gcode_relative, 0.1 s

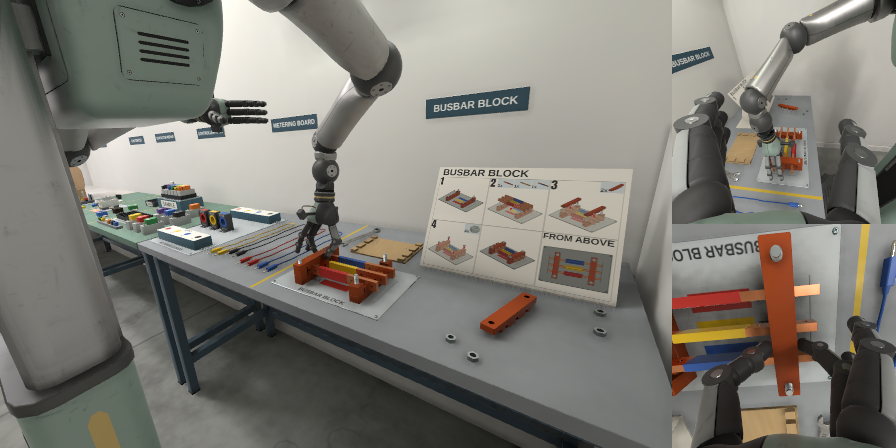R 458 14 58, -18 1 -98, 1 100 1, 25, tips 0 -21 143, 23 77 145, 0 22 146, -23 78 145. L 388 193 448, 14 -98 -15, -98 -12 -14, 126, tips 0 76 145, 23 -74 147, 0 -74 147, -23 -74 147. Base. Camera -149 -531 387, 75 60 -29, 61 -79 -7

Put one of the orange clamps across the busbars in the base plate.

T1 G91 G1 X-0.8 Y-0.9 Z4.3 A0.0 B0.0 C-0.5 S25.9
